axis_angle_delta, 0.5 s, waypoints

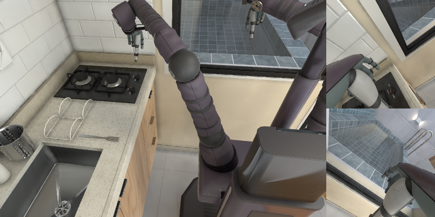R 526 32 551, 0 0 -100, 100 0 0, 82, tips 15 -25 137, 15 109 141, 6 35 80, -9 32 70, -22 32 63. L 398 568 478, 0 0 -100, -100 0 0, 82, tips 15 25 137, 15 -109 141, 7 -35 81, -9 -32 72, -23 -31 65. Camera -511 302 983, 71 12 -69, 14 -99 -2

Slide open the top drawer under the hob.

right position: -0.8 3.4 -2.4; rotation: 1.00 -0.03 -0.01 3.3; gripper: 6.5; thumb: 0.0 1.0 0.2; index: 0.0 -1.4 0.0; middle: 0.0 0.0 0.0; ring: 0.0 0.0 0.0; little: 0.0 0.0 0.0
left position: 0.0 0.0 0.0; rotation: 0.85 -0.53 0.04 0.1; gripper: 5.5; thumb: 0.0 -1.7 0.2; index: 0.0 2.2 0.0; middle: 0.0 0.0 -0.2; ring: 0.0 0.0 -0.2; little: 0.1 -0.1 -0.2
